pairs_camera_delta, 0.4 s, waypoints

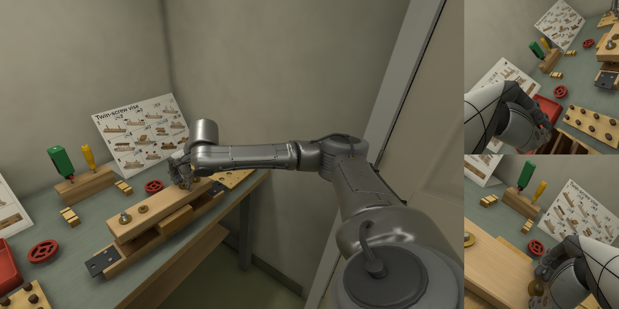R -164 94 743, 0 85 53, -73 -36 58, 32, tips 15 27 134, 26 74 135, 7 75 135, -11 43 71. L -518 230 320, 0 85 52, 34 49 -80, 0, tips 18 -45 134, 26 -55 135, 6 -53 135, -11 -45 65. Base. Head -40 31. Camera 1417, 0 -85 -52

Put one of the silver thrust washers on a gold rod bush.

R: position x=+0 y=-34 z=-20 grip=+1 thumb thumb_x=+0 thumb_y=+0 thumb_z=+0 index index_x=+0 index_y=+0 index_z=+0 middle middle_x=+0 middle_y=+0 middle_z=+0 ring ring_x=+0 ring_y=+0 ring_z=+0 | L: position x=+0 y=+0 z=+0 thumb thumb_x=+0 thumb_y=-3 thumb_z=-1 index index_x=-1 index_y=+2 index_z=-1 middle middle_x=+0 middle_y=+0 middle_z=+0 ring ring_x=+0 ring_y=+0 ring_z=+0 | base forward=+0 left=+0 turn_left=+0.0 | head pan=-0.1 tilt=+0.0
